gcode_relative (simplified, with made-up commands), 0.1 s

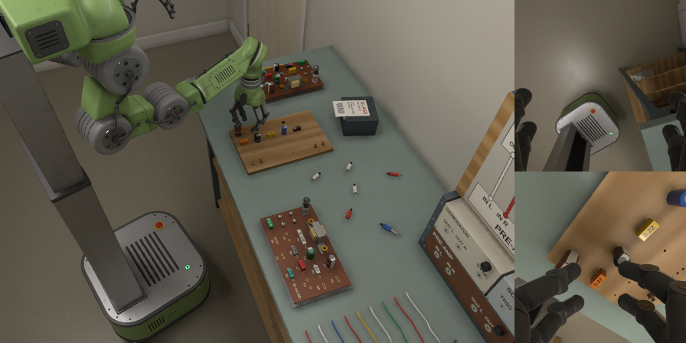R 455 -160 88, -11 -6 -99, 44 -90 0, 35, tips 18 -25 146, 18 25 146, -18 26 146, -18 -25 146. L 442 448 190, 0 0 -100, 80 -60 0, 126, tips 18 74 147, 18 -74 147, -18 -74 147, -18 74 147. Base. Camera -131 -1034 1124, 37 52 -77, 81 -58 -1

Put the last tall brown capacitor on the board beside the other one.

T1 G91 G1 X-7.7 Y6.2 Z-3.4 A0.2 B0.0 C0.7 S34.5
T2 G91 G1 X-0.4 Y0.2 Z0.1
